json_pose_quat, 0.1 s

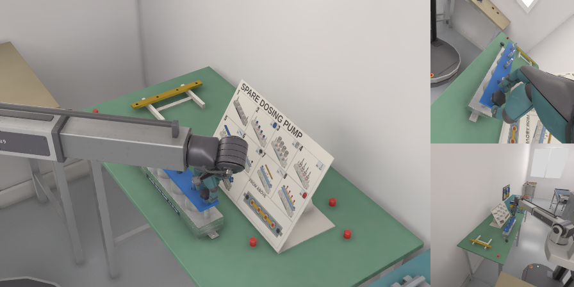R 618 -371 140, 0 0 -100, 2 100 0, 42, tips 15 19 122, 24 76 123, 6 76 123, -9 31 78, -18 32 70. Base. Camera 86 -1389 1220, 38 68 -63, 87 -49 -1
{"arm": {"position": [0.618, -0.371, 0.140], "rotation": [0.001, 0.011, 1.000, 0.000], "gripper": 0.042, "thumb": [0.015, 0.019, 0.122], "index": [0.024, 0.076, 0.123], "middle": [0.006, 0.076, 0.123], "ring": [-0.009, 0.031, 0.078], "little": [-0.018, 0.032, 0.070]}, "base": [0.000, 0.000, 0.000]}

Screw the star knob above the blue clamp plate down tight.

{"arm": {"position": [0.618, -0.372, 0.139], "rotation": [0.002, 0.016, 1.000, 0.000], "gripper": 0.038, "thumb": [0.015, 0.021, 0.122], "index": [0.024, 0.070, 0.123], "middle": [0.006, 0.074, 0.123], "little": [-0.018, 0.033, 0.070]}}
